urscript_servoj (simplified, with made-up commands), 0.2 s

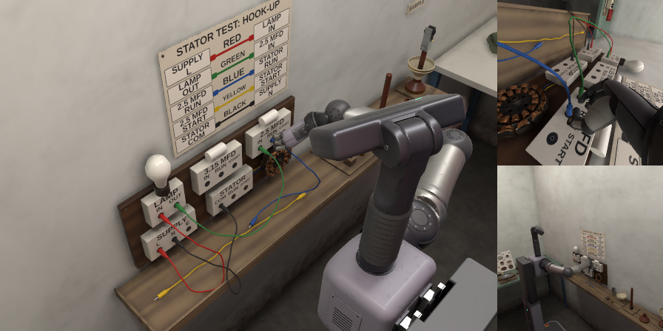R joints 110 84 67 102 -57 -37 -107, 544 -296 232, 76 -9 -64, 4 100 -9, 4, tips 15 27 90, 15 52 90, 5 36 62, -8 34 55. Torso joints 821. Base. Camera -167 515 1181, 52 -50 -70, -70 -71 -1
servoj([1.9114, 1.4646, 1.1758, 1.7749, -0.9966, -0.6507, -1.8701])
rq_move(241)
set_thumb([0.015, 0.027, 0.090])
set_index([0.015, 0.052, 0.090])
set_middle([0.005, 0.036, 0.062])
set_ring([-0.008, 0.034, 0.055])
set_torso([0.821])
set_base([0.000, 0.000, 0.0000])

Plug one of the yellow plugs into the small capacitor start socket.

servoj([1.9558, 1.7096, 1.1977, 2.0165, -1.1539, -0.6573, -1.6926])
rq_move(230)
set_thumb([0.015, 0.025, 0.091])
set_index([0.015, 0.054, 0.092])
set_middle([0.005, 0.036, 0.063])
set_ring([-0.008, 0.034, 0.056])
set_torso([0.824])
